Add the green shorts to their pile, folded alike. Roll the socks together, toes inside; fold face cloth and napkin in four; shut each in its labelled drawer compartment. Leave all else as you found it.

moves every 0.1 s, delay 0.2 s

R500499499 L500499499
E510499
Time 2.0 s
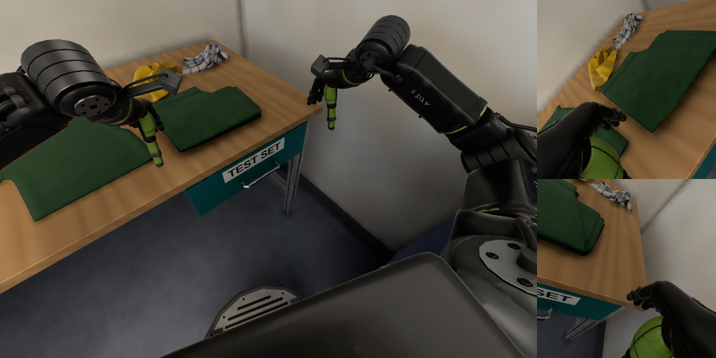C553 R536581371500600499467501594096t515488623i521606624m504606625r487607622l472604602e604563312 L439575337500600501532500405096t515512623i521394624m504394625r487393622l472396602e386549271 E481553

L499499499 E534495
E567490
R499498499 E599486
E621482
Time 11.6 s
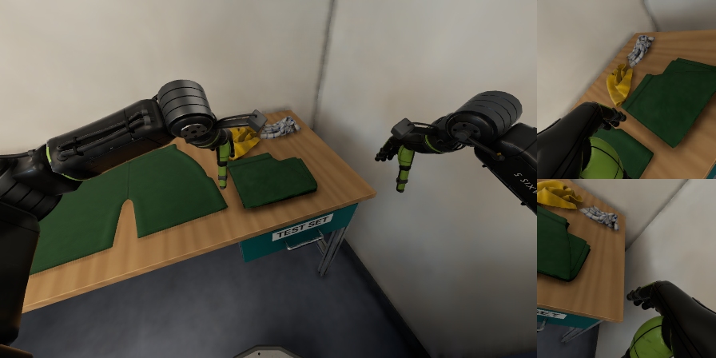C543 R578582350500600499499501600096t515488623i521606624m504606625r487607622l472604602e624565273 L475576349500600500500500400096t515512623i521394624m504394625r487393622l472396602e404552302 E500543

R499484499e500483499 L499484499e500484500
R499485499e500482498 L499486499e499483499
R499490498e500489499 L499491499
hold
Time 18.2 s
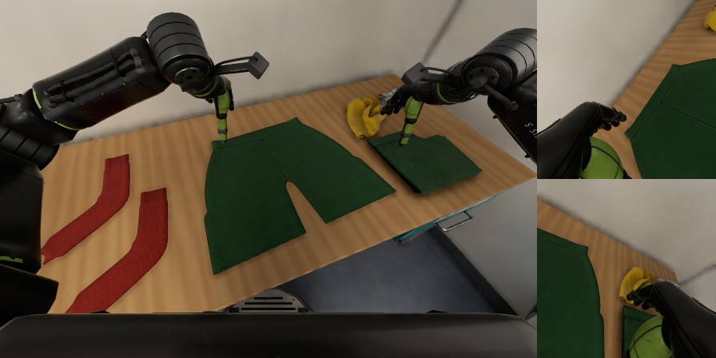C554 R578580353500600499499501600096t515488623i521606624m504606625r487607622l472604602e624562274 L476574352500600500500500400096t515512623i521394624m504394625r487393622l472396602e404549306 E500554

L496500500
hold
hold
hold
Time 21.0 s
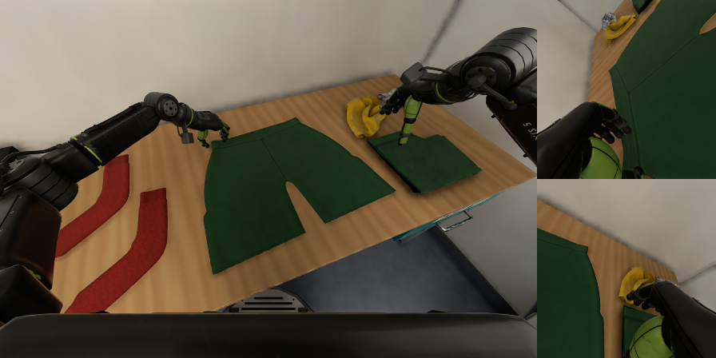C554 R578580353500600499499501600096t515488623i521606624m504606625r487607622l472604602e624562275 L454621383493598517415503447048t515483624i521421625m504418625r488420622l472418609e400569298 E500554

L496508505501506501500t500499500i500501500m500502500
L497503502t500493499i500504499m500502499
Lt500502500i501500500m500502500
Li500499500
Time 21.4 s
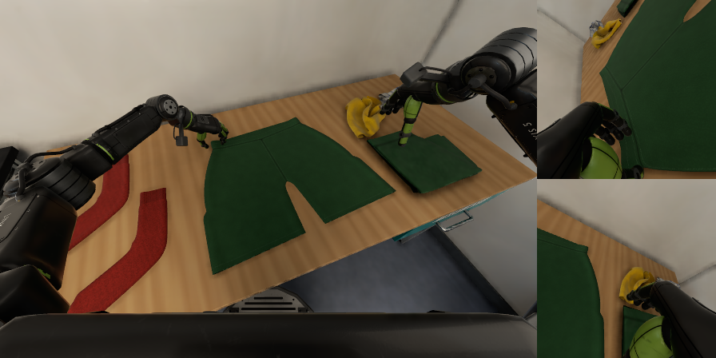C554 R578580353500600499499501600096t515488623i521606624m504606625r487607622l472604602e624562275 L451628388493598519409501459044t515481624i521423625m504422625r488422622l472421609e405572301 E500554

hold
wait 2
L500498498
L499497498
hold
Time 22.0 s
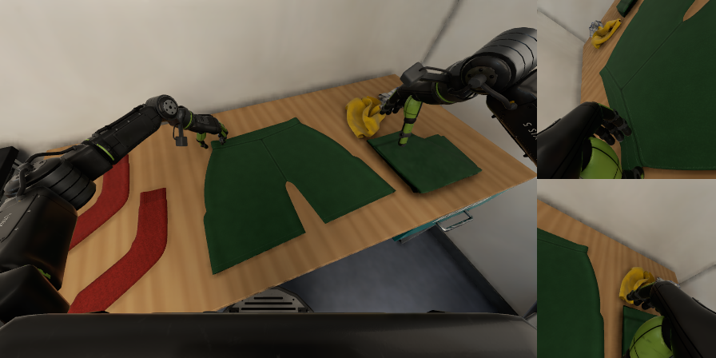C554 R578580353500600499499501600096t515488623i521606624m504606625r487607622l472604602e624562275 L451628388493598520409501459044t515482624i521423625m504423625r488422622l472421609e405572301 E500554

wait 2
R499499499
R496500499500499501500
R491502498499499503500
R485504496498498506500
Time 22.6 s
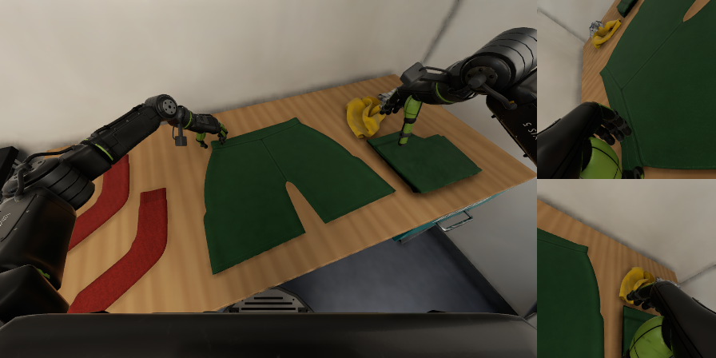C554 R578580353500600499499501600096t515488623i521606624m504606625r487607622l472604602e624562275 L451627387493598520409501459044t515483624i521423625m504423625r488422622l472421609e405572301 E500554

R479506495497497509500e498501503
R473508494495496512500e498502503 Le501497502
R467509491494496514500e496506504
R462509489493496516500e495507505
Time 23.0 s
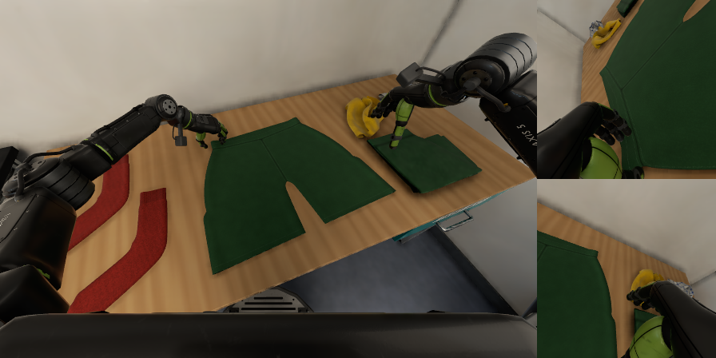C554 R573582352493600497496503600096t515488623i521606624m504606625r487607622l472604602e623563276 L451627387493598520409501459044t515483624i521423625m504423625r488422622l472421609e405572301 E500554

R458508486491496519500e496507504
R454506483488496521500e496506505
R451504479486496523500e494508506 L500499498
R450500477484497526500e494509505
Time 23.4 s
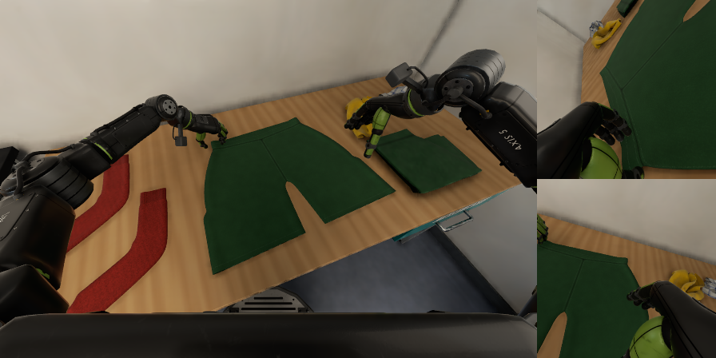C554 R554587347468593483487513598096t515488623i521606624m504606625r487607622l472604602e622566277 L451627387493598520409502459044t515483624i521423625m504423625r488422622l472421609e404571301 E500554

R449496475481499528500e493510505
R450491474478500528500e492511506
R452485475475501529500e492511506
R454481477471503530500e491511506
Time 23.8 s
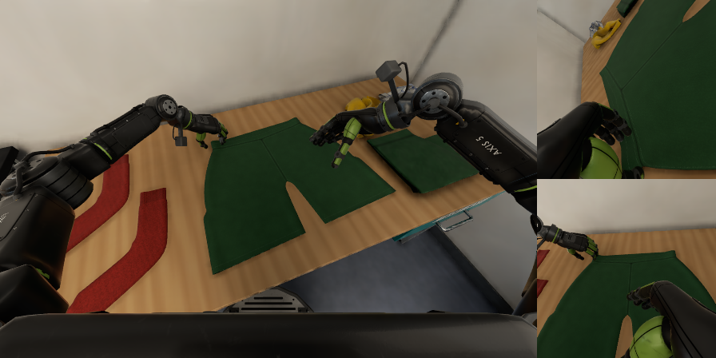C554 R531586336438568461475530592096t515488623i521606624m504606625r487607622l472604602e619569280 L451627387493598520409502459044t515483624i521423625m504423625r488422622l472421609e404571301 E500554

R459477480467504529500e491512506
R464474485464505528500e490513506
R469474492461506527500e489514505
R474476499457506526500e489514504
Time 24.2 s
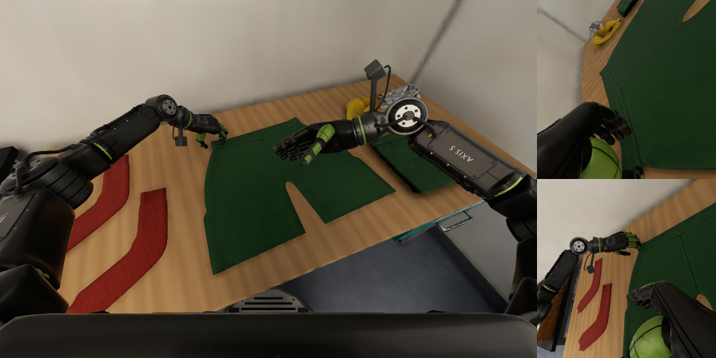C554 R510576325417514446460553574096t515488623i521606624m504606625r487607622l472604602e616574282 L451627387493598520409502459044t515483624i521423625m504423625r488422622l472421609e404571301 E500554

R478482506454507524500e489514504
R482489512452508522500e489515503
R484497518450507519500e488515503
R485507522448507517500e487514504
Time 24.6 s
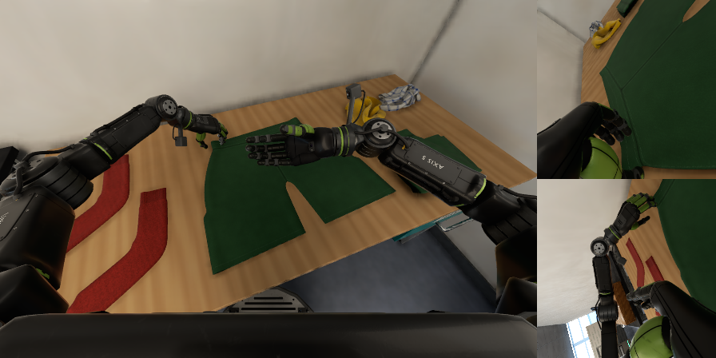C554 R498564326420450467441571537096t515488623i521606624m504606625r487607622l472604602e611580284 L451627387493598520409502459044t515483624i521423625m504423625r488422622l472421609e405571301 E500554

R485517524446507515500e486514503
R484527522444506512500e485514504
R480536519442506510500e483513506
R476544512441506507500
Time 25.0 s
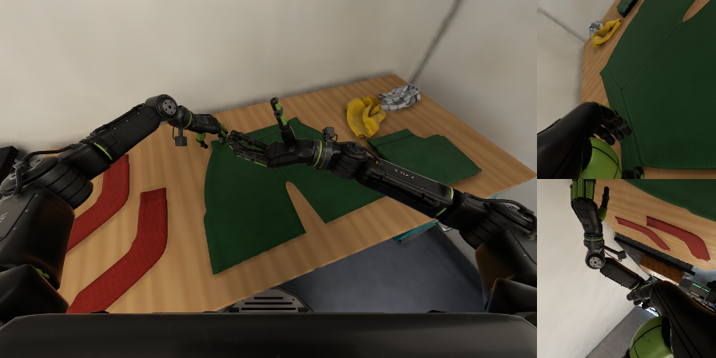C554 R492566338436428528424563488096t515488623i521606624m504606625r487607622l472604602e605586286 L451627387493598520409502459044t515483624i521423625m504423625r488422622l472421609e405571301 E500554

R471548503440505504500
R468548493442504502500
R468543483447503499500
R470537475451502495500
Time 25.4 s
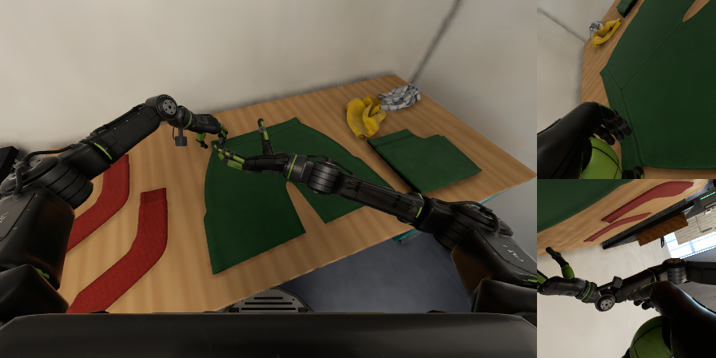C554 R482587346447475581416525453096t515488623i521606624m504606625r487607622l472604602e597592289 L451627387493598520409502459044t515483624i521423625m504423625r488422622l472421609e405571301 E500554

R473530468456502493500e473501515
R477524463461502492500
R481518460464501490500
R485514458468500488500
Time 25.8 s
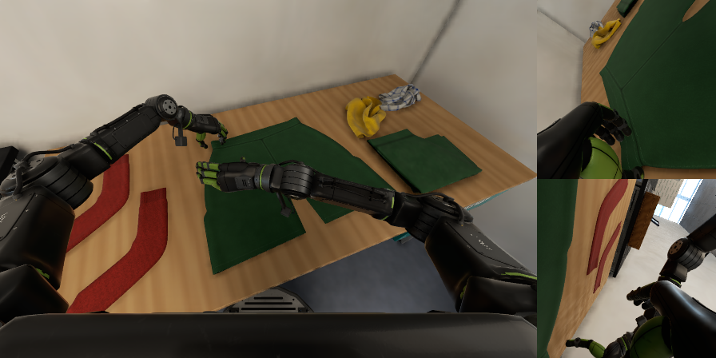C554 R468607336452541577414492450096t515488623i521606624m504606625r487607622l472604602e585594295 L451627387493598520409502459044t515483624i521423625m504423625r488422622l472421609e405571301 E500554

R490511458472500488500
R494508460475500487500
R498504462479500487500
R500502464482500487500
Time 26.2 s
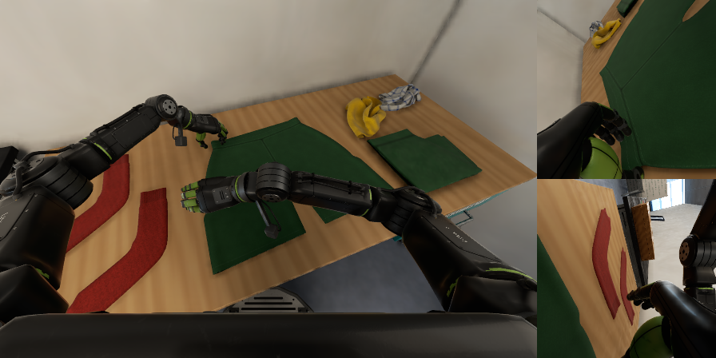C554 R462616317463580547411484457096t515488623i521606624m504606625r487607622l472604602e574594299 L451627387493598520409502459044t515483624i521423625m504423625r488422622l472421609e405571301 E500554

R502501467484500488500
R504500472487500489500
R505499476490499490500
R505498480492499491500
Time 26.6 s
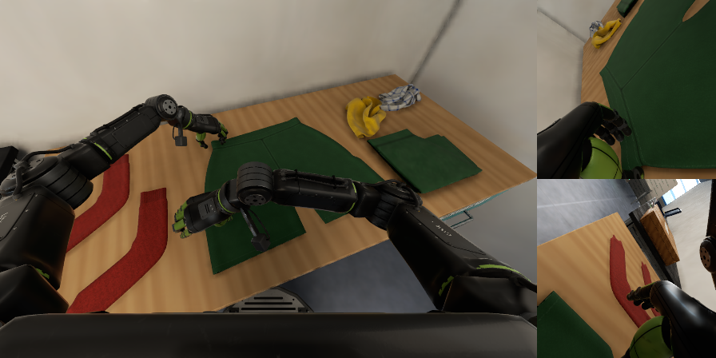C554 R462618300481596521408491461096t515488623i521606624m504606625r487607622l472604602e565592303 L451627387493598520409502459044t515483624i521423625m504423625r488422622l472421609e405571301 E500554

R504498485494500493500
R504498489496500495500
R503499493497499497500
R502499496
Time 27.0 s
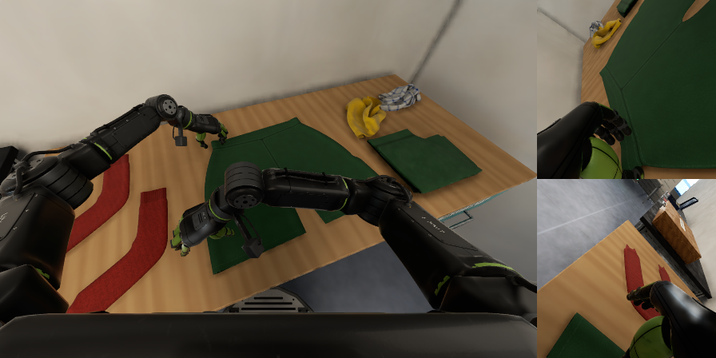C554 R465618291495599509408499461096t515488623i521606624m504606625r487607622l472604602e560590304 L451627387493598520409502459044t515483624i521423625m504423625r488422622l472421609e405571301 E500554

hold
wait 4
R501498499
hold
hold
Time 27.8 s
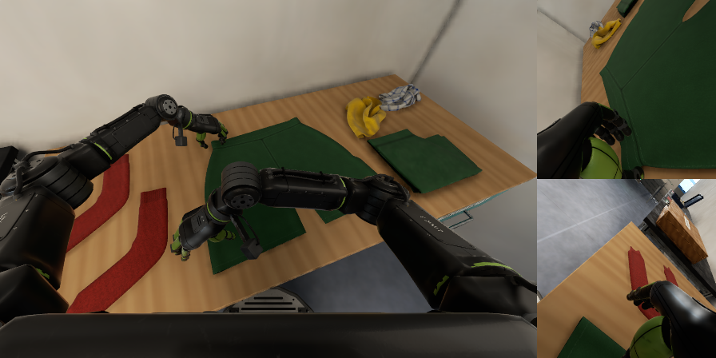C554 R465618289497600506408500460096t515488623i521606624m504606625r487607622l472604602e560590304 L451627387493598520409502459044t515483624i521423625m504423625r488422622l472421609e405571301 E500554

R501501498t500501500i500499500m500498500r500498500l500499501 L501499499
R501504498t500505501i500497501r500495500l500497502 L501501499
R502506499t500504501i500497501m500496500 L501502499
R502508500t500511503i500493502m500498501r500494500l500495502 L501502499
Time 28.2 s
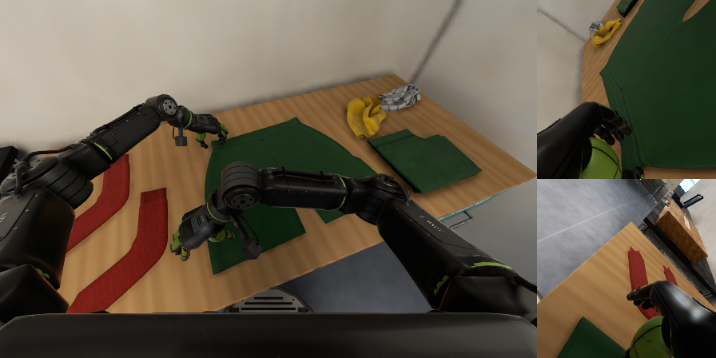C554 R465618289497600506408500460096t515488623i521605624m504606625r487606622l472604602e560590304 L451627387493598520409502459044t515483624i521423625m504423625r488422622l472421609e405571301 E500554

R501509499t500520503i500488502m500495500 L501502499
R501509499t500504500i500496500m500495500r500495500l500498501 L501503499
R501508499i500499499r500496500l500497502 L501503499
R501508499t500494498i500501499m500495500r500495500l501495503 L501503499
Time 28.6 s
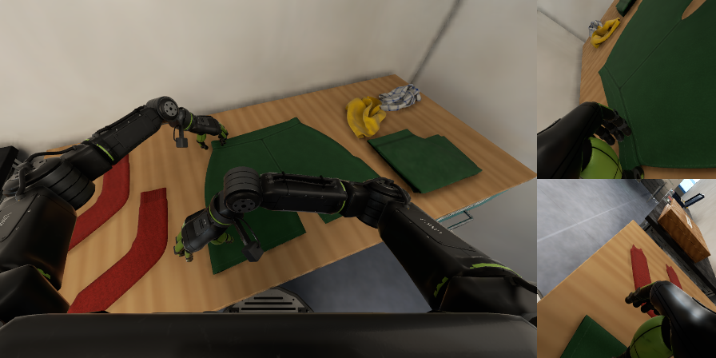C554 R465622289497600506408500460085t515500626i521597627m504602626r488599622l472598605e560592303 L451629387493598519409502459044t515483624i521423625m504423625r488422622l472421609e405572301 E500554

R501509499t500500499i500497499m500495500r500495500 L501503499
R501509499501501499500t500503500i500496500m500490500r500495500 L501503499
R501508499t500504500i500496500m500495500r500495500l500497501 L501503499
R501508499t500504500i500495500m500495500r500495500l500493502 L501503498
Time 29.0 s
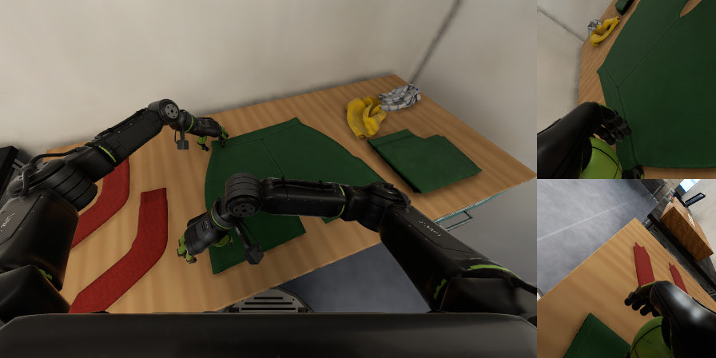C554 R466626289497600506408500460080t515500625i521594626m504595625r488593622l473594607e561593302 L451631387493598519409502459044t515483624i521423625m504423625r488422622l472421609e406573301 E500554

R501509499m500495500r500495500 L501503498
R501509499t500509500i500491500r500495500l500493501 L501502499
R501508499t500509500i500495500m500495500r500495500 L501502499
R501508499t500508500i500495500m500495500r500495500l500496500 L501503499
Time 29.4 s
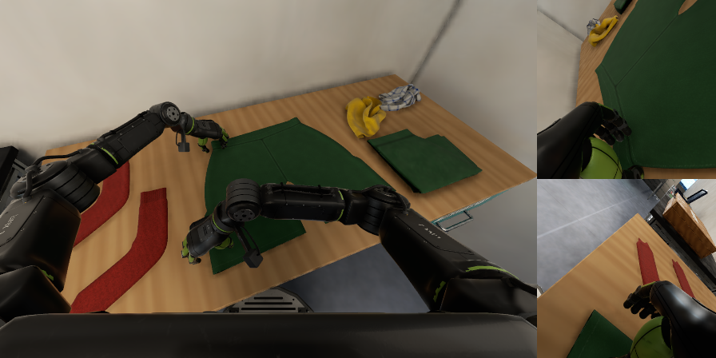C554 R466630289498600507408501461069t515504625i521588625m504588625r488587622l473588609e561595301 L451633387493598520409502459044t515483624i521423625m504423625r488422622l472421609e407574301 E500554

R501507499t500503500i500495500m500495500r500495500l500497500 L500503499
R501506499t500503500m500495500r500495500l500497500 L500502499
R501505499t500503500i500495500m500495500l500498500
R501503499t500502500i500499500m500499500 L502500499
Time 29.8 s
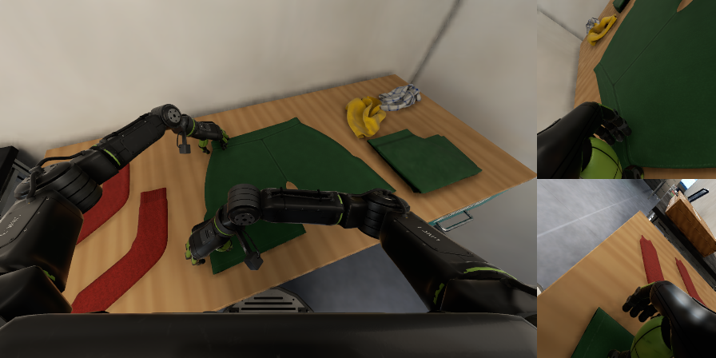C554 R466634289498600507408501461054t515513625i521581625m504581626r488581622l473582610e562596299 L451635387493598519409502459044t515483624i521423625m504423625r488422622l472421609e407575301 E500554

Rt500512498i500493499m500496499
Rt500504500i500497500m500498500
Rt500499500i500501500m500499500
Ri500503500
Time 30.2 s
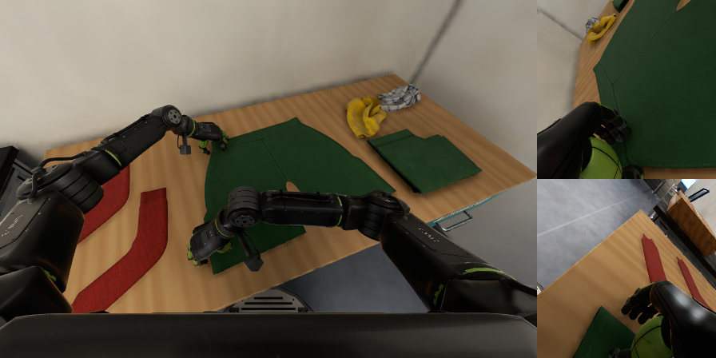C554 R466636289498600507408501461045t515517624i521577625m504578625r488578622l473580610e562597299 L451636387493598520409502459044t515483624i521423625m504423625r488422622l472421609e408575301 E500554

Rt500497500i500502500
hold
L501498498
L502498498
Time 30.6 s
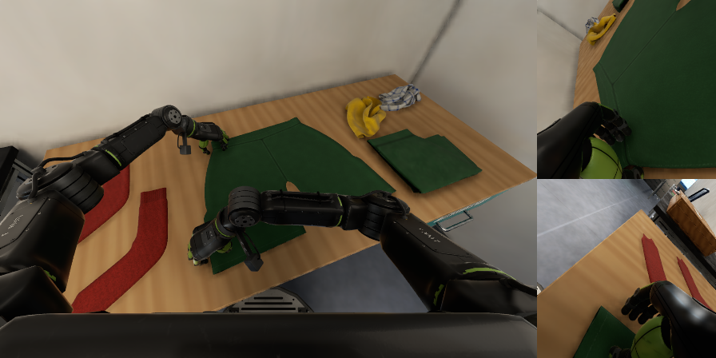C554 R466636289498600507408501461045t515517624i521577625m504576625r488578622l473580610e562597299 L451636387493598520409502459044t515483624i521423625m504423625r488422622l472421609e408575301 E500554

hold
hold
hold
R501502499 L501501499
R501504499 L501503499
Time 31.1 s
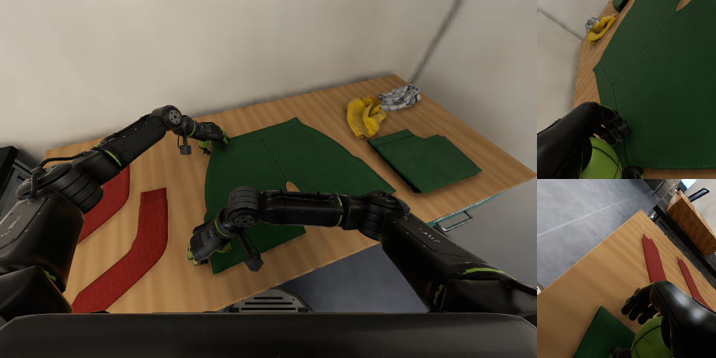C554 R466636289498600507408501461045t515517624i521577625m504576625r488578622l473580610e562597299 L451636387493598520409502459044t515483624i521423625m504423625r488422622l472421609e407575301 E500554

L501502499
R501500499
hold
hold
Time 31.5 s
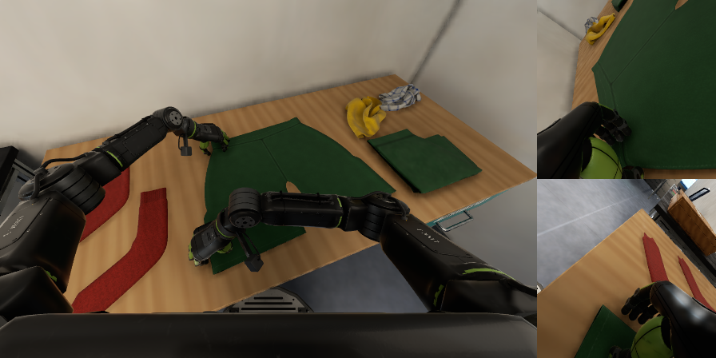C554 R466637289498600507408501461045t515517624i521577625m504576625r488578622l473580610e562598298 L451637387493598520409502459044t515483624i521423625m504423625r488422622l472421609e408576301 E500554

R501501499 L500500499
R501503499 L500502499
hold
hold
L501499499
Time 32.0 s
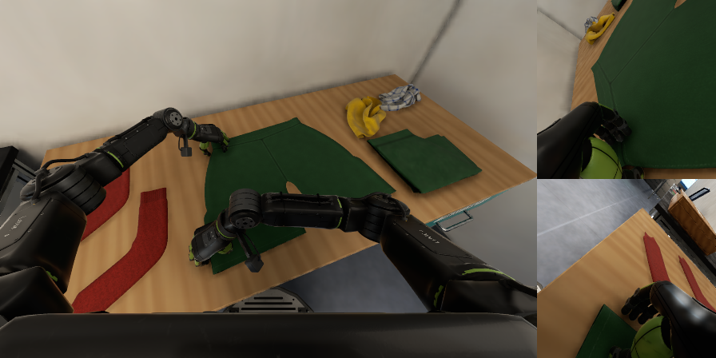C554 R466638289498600507408501461045t515517624i521577625m504576625r488578622l473580610e562598298 L451638387493598519409502459044t515483624i521423625m504423625r488422622l472421609e408576301 E500554

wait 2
R501501499 L501500499
R501502499 L501502499
hold
R501500500
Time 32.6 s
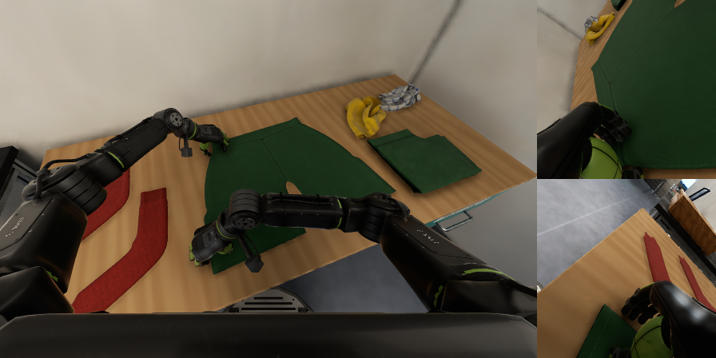C554 R466638289498600507408501461045t515517624i521577625m504576625r488578622l473580610e562598298 L451638387493598520409502459044t515483624i521423625m504423625r488422622l472421609e408577301 E500554

Li501499501
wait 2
R500500499
R500502499 Li500498500
R501501499
